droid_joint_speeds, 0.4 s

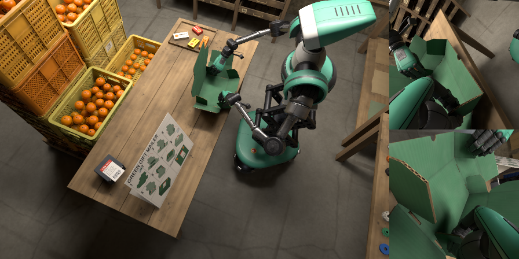R joints 35 43 -48 101 61 -50 -60, 509 -115 47, 47 -7 -88, 4 100 -6, 0, tips 14 41 123, 17 53 125, 4 53 125, -13 51 121, -27 51 110. L joints 19 55 -36 122 65 -60 -54, 395 140 70, 32 8 -94, 0 100 8, 4, tips 15 -36 125, 21 -54 126, 4 -57 125, -13 -52 122, -28 -54 110. Torso joints 289. Base. Camera 380 1030 1409, 10 -45 -89, -97 -24 1

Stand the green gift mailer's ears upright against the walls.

[0.00, 0.00, 0.00, -0.01, 0.00, 0.00, 0.00, 1.00, 0.000, 0.000, 0.000, -0.002, -0.003, -0.003, 0.000, 0.000, 0.000, 0.000, 0.000, 0.000, 0.000, 0.000, 0.000, 0.30, -0.22, -0.08, -0.32, 0.25, -0.37, -0.02, 1.00, 0.005, -0.045, -0.019, -0.002, 0.025, -0.011, 0.000, 0.010, -0.007, 0.000, 0.011, 0.000, 0.001, 0.011, 0.000, 0.000, 0.000, 0.000, 0.000]
